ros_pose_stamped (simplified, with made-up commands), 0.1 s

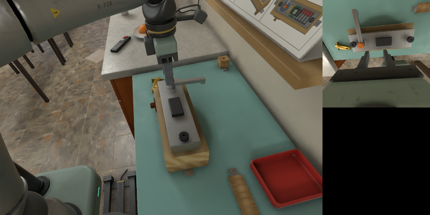R 457 245 218, 0 0 -100, 0 -100 0, 41. Camera 423 -174 524, 0 70 -71, 98 -13 -13
pose: {position: {x: 0.4571, y: 0.2450, z: 0.2181}, orientation: {x: 1.000, y: -0.001, z: 0.001, w: 0.001}}
gripper: {position: 0.0410}

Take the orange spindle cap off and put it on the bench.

pose: {position: {x: 0.4646, y: 0.2899, z: 0.2111}, orientation: {x: 1.000, y: -0.001, z: 0.002, w: -0.001}}
